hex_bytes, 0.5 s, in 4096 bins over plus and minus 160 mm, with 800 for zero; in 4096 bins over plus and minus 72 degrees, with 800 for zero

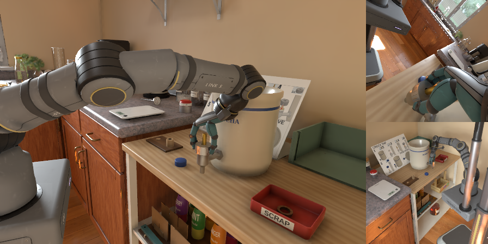R 64 249 599, 0 100 0, -74 1 67, 41, tips 13 12 105, 20 66 106, 5 66 106. Base. Camera 1203, 1 28 96, 100 -3 0

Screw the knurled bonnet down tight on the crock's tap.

7FC7FF7FB8047FDD9AB4081590A7A57FB7697DE7F77737CC800800800
